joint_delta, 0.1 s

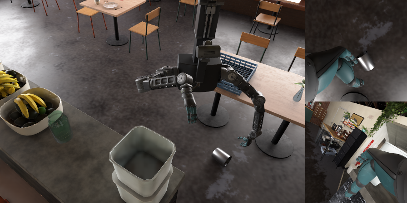R joints 108 36 -70 92 -119 78 -134, 639 -126 1341, 40 5 -92, 91 13 40, 96, tips 15 -12 123, 21 104 125, 4 106 125, -13 106 122. L joints 21 58 -99 53 127 -30 12, 134 492 479, -58 -56 -60, -43 -42 80, 57, tips 15 -11 125, 21 -83 125, 4 -83 125, -12 -84 122. Torso joints 330. Base. Camera 1569 -324 2334, -73 -2 -69, -3 100 0

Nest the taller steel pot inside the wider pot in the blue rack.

R498500502501498500500500t500500500i500502500m500500500r500500500 L498498504496499498499501t500500500i500500500m500500500r500500500 T473 B500500500
